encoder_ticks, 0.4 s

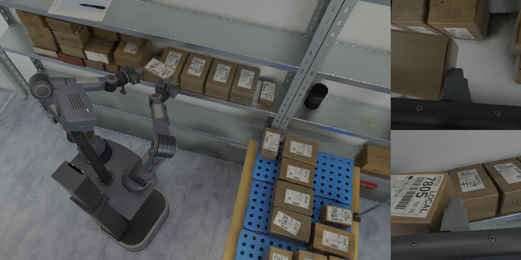R joints -4 12 29 113 71 -31 101, 546 -65 1254, 92 19 -34, 18 -98 -6, 0. L joints 15 1 42 120 72 -24 -79, 513 112 1255, 93 -17 -34, 16 99 -7, 0. Torso joints 574. Base. Camera -284 -700 2583, 42 25 -87, 54 -84 2
2007,2182,2383,3336,2850,1699,3192,0,2224,2063,2526,3417,2863,1780,1152,0,574,0,0,2048

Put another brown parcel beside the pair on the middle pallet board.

2005,2182,2389,3338,2846,1711,3196,0,2221,2068,2530,3415,2855,1785,1156,0,574,9,-14,2020
